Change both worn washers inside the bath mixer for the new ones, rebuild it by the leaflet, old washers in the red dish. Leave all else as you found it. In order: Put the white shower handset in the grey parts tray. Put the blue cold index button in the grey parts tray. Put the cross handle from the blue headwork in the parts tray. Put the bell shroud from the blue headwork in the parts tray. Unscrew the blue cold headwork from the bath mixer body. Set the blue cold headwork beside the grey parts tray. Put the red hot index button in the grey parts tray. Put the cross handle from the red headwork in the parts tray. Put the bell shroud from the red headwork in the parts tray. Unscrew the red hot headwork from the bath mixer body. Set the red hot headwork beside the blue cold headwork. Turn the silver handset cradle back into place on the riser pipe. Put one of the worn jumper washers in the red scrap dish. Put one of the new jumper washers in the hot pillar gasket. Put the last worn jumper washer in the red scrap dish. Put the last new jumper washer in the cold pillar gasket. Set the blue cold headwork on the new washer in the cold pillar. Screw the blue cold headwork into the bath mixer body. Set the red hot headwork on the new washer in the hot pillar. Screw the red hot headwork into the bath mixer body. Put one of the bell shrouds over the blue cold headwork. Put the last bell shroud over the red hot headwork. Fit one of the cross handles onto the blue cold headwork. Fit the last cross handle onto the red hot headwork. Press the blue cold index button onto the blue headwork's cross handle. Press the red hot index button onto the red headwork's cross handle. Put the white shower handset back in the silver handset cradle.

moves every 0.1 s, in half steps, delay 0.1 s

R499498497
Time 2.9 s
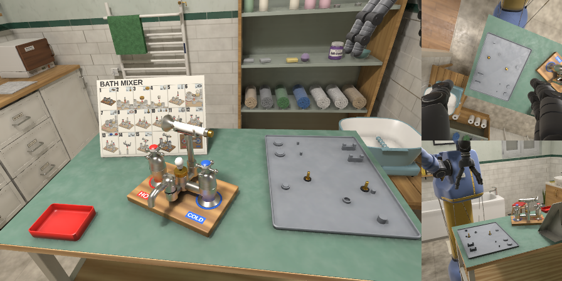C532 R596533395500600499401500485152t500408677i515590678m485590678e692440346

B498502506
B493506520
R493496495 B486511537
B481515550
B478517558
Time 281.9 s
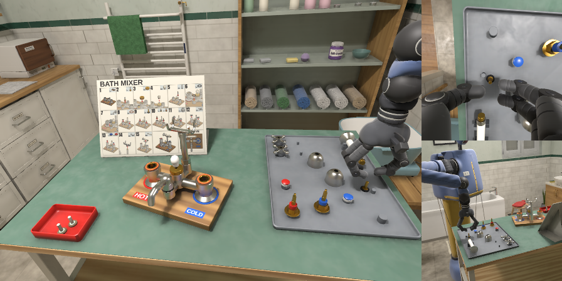C532 R604621385499600500401499514023t500477659i515521660m485522661e699498349

R499506497
hold
hold
hold
hold
R495498497
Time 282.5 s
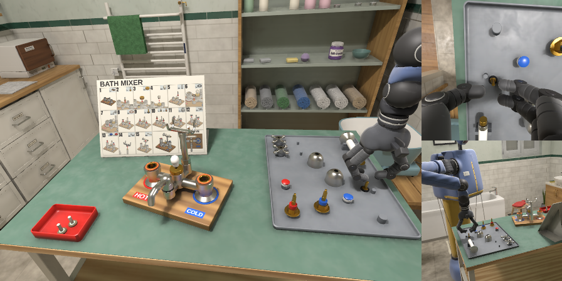C532 R605624385500600500401500515023t500477659i515521660m485522661e699499349

hold
hold
R499496497
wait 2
R497508501
R497522505
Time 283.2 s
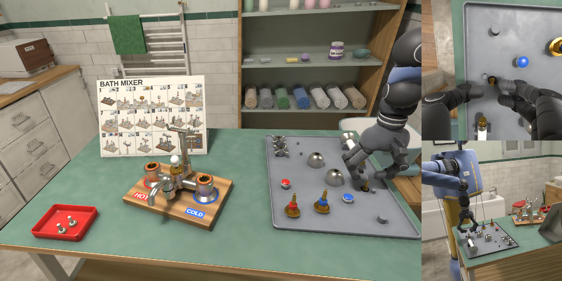C532 R604624385500600500401500515023t500477659i515521660m485522661e699499350

R497526505
R499520502
R499514497e504520498
R499508497e504520498
R499502497e501514498
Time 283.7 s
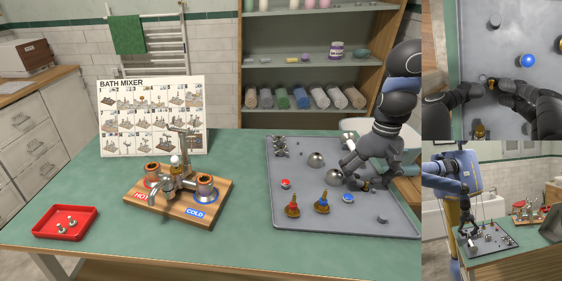C532 R604630386500600500401500515023t500477659i515521660m485522661e697502352

Re502510497
hold
hold
Ri500498500m500498500
R498498499t500503500i500495500m500494500
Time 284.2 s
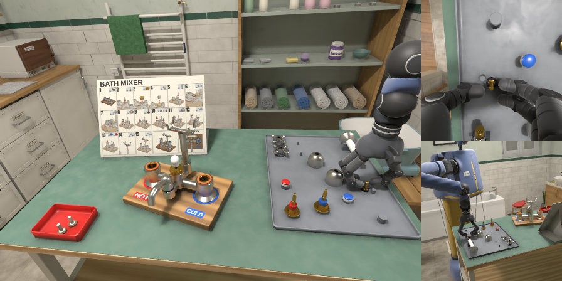C532 R604630386500600500401500515023t500477659i515521660m485522661e698504351

Ri500495500
Rt500504500i500495500m500494500
Rt500504500i500495500m500494500
Rt500504500i500495500m500494500
Rt500504500i500495500m500494500
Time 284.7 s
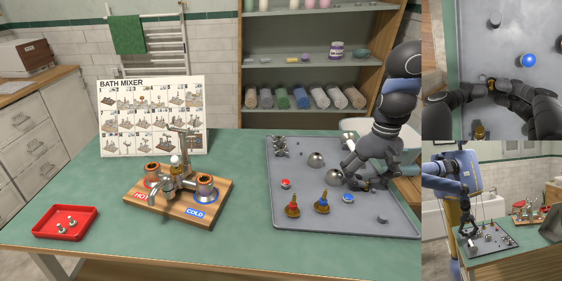C532 R604631386500600500401500515010t500482659i515514660m485514661e698504351

Rt500504500i500495500m500494500
Rt500504500i500495500
Rt500505500i500496500
Rt500500499i500499499m500499499
Rt500501498i500498498m500498498
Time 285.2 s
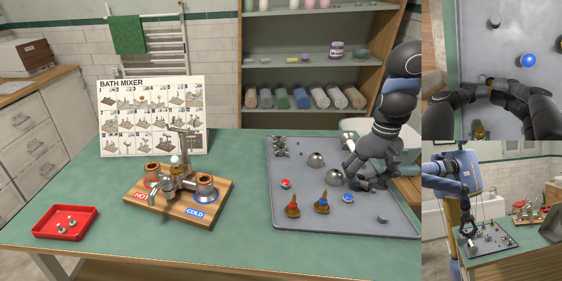C532 R604631386500600500401500515000t500486660i515509661m485507661e698504351

Rt500502497i500497497
R498486499t500503498i500497498m500497499
R497470498
R476454496t500503499
R450440495501496498500
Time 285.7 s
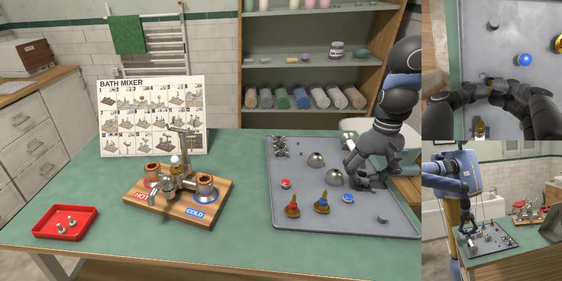C532 R603627386499600500401499515000t500486658i515509660m485504659e698503351

R423438495501492498500e444462546
R406446496498490499500e432458555
R399454495498488499500e420462559
R397460494500484500500e418468555
R397464494500484500500e418472552
